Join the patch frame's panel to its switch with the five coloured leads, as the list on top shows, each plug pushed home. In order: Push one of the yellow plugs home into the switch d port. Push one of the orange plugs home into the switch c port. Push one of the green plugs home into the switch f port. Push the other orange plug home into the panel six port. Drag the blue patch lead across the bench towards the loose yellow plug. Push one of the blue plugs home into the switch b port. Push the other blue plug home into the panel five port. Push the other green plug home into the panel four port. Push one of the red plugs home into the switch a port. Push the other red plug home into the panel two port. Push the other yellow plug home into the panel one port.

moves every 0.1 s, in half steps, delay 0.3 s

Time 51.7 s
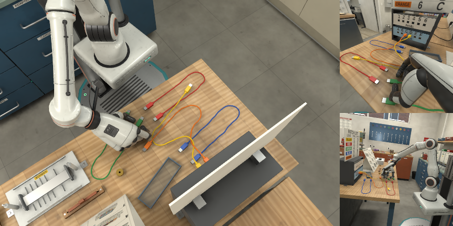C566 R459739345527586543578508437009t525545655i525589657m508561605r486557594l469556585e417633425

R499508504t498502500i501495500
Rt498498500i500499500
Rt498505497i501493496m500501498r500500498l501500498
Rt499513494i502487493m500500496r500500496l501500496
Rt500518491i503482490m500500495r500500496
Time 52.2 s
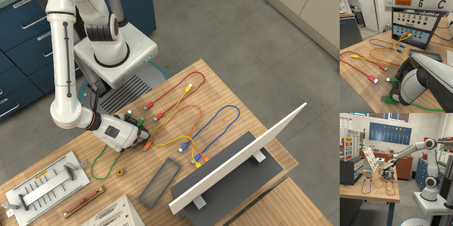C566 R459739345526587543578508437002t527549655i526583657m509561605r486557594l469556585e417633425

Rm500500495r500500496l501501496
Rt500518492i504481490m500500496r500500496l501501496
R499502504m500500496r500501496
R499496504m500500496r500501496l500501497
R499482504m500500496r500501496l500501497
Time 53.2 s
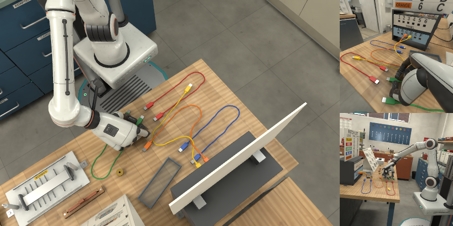C566 R459734345527587542577507437000t527551654i527582657m509562591r486559581l469558574e417633428

R511482491490530494500t499508497r500502499
R513482488488534492500m500501500
R515482486487536494500t500510496i502489494r500501500
R516482485487536494500t500512494i502487492
R517482483487534494500t501514493i503485491
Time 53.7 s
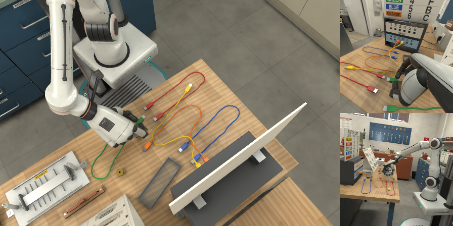C566 R462728341540588528560498420001t526550654i526582657m509564588r486561579l469560572e418631441

R518482482487534494500t501516492i503483490
R520482480487536494500t501518491i503482489
R523482480488536492500
R524482478490536494500
R525482474490538494500
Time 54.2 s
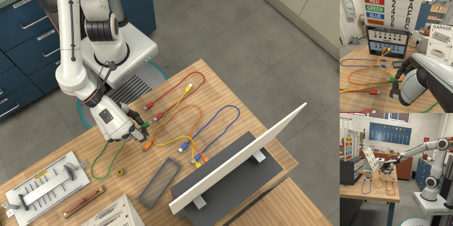C566 R467724335549587505533487407001t526551654i526581657m509564588r486561579l469560572e418631456

R528484471492538494500
R530486471495538493500
R530486471497538495500
R532488469500538494500
R532488469501538496500
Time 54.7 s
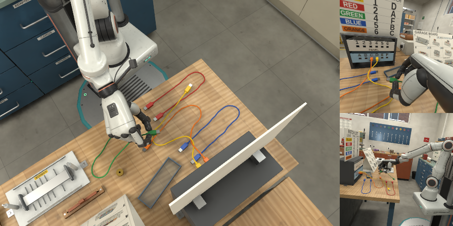C566 R474719326552583479495478403001t526551654i526581657m509564588r486561579l469560572e415632462

R532490469505538497500
R530492471505536497500
R530496471507536498500
R529498472507536498500
R527500471508536497500
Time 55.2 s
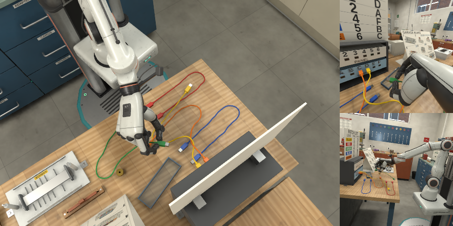C566 R482717317545582463459482410001t526551654i526581657m509564589r486561579l469560572e416631453

R526500472508536497500
R525502474510534498500
R524504475511534496500
R522504474510534495500
R519504477508532494500
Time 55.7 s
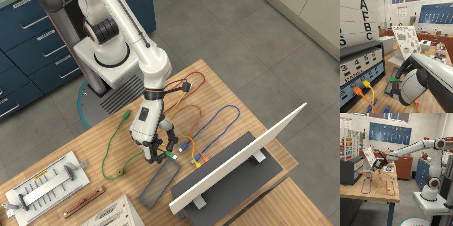C566 R488718310534584457433489427001t526551654i526581657m509564589r486561579l469560572e427631438

R517506480508528494500
R513512482507518495500
R511518483504510498500
R508516488500504500500
R505510494t501516493i503483490
